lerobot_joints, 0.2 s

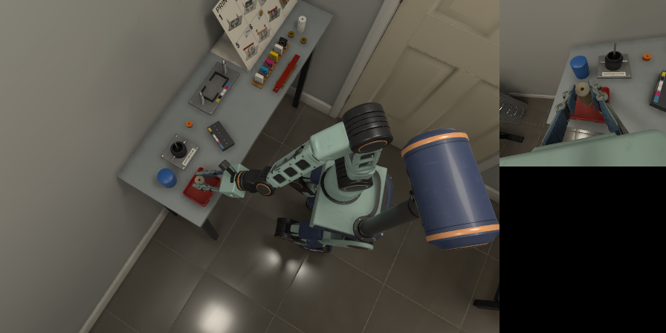R joints -19 6 7 143 42 -28 -25, 508 133 101, 81 5 -59, 5 -100 -1, 29. Torso joints 242. Base. Camera 265 400 1252, 8 -30 -95, -96 -27 0
{"j1.pos": -18.5, "j2.pos": 6.3, "j3.pos": 7.2, "j4.pos": 143.5, "j5.pos": 42.3, "j6.pos": -28.1, "j7.pos": -25.1, "grip.pos": 21, "t1.pos": 242.4, "forward.pos": 0.0, "left.pos": 0.0, "turn_left.pos": 0.0}

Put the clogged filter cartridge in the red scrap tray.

{"j1.pos": -22.6, "j2.pos": 8.9, "j3.pos": 3.0, "j4.pos": 144.0, "j5.pos": 37.7, "j6.pos": -30.5, "j7.pos": -20.7, "grip.pos": 16, "t1.pos": 242.0, "forward.pos": -0.1, "left.pos": -0.2, "turn_left.pos": 0.0}
